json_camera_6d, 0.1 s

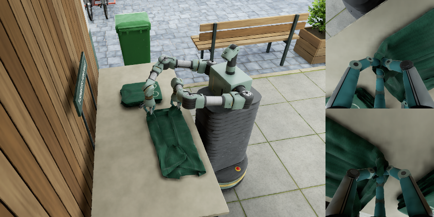R -97 34 1901, 4 76 65, -23 -63 74, 2, tips 0 -11 143, 8 4 142, -6 4 142. L 113 -6 1933, 3 75 66, 21 64 -74, 3, tips 0 11 143, 8 -3 142, -8 -4 143. Base. Camera 2117, -4 -76 -65
{"right": {"position": [-0.097, 0.034, 1.901], "rotation": [-0.972, 0.180, -0.151, -0.232, -0.628, 0.743], "gripper": 0.002, "thumb": [0.000, -0.011, 0.143], "index": [0.008, 0.004, 0.142], "middle": [-0.006, 0.004, 0.142]}, "left": {"position": [0.113, -0.006, 1.933], "rotation": [0.976, -0.163, 0.143, 0.215, 0.636, -0.741], "gripper": 0.003, "thumb": [0.000, 0.011, 0.143], "index": [0.008, -0.003, 0.142], "middle": [-0.008, -0.004, 0.143]}, "base": [0.000, 0.000, 0.000]}

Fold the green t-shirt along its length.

{"right": {"position": [-0.095, 0.031, 1.890], "rotation": [-0.972, 0.180, -0.151, -0.232, -0.627, 0.743], "gripper": 0.015, "thumb": [0.000, 0.009, 0.131], "index": [-0.016, -0.009, 0.123], "middle": [0.016, -0.010, 0.124]}, "left": {"position": [0.115, -0.008, 1.922], "rotation": [0.976, -0.164, 0.142, 0.214, 0.634, -0.743], "gripper": 0.015, "thumb": [0.000, -0.008, 0.131], "index": [-0.016, 0.009, 0.123], "middle": [0.017, 0.010, 0.123]}, "base": [0.000, 0.000, 0.000]}
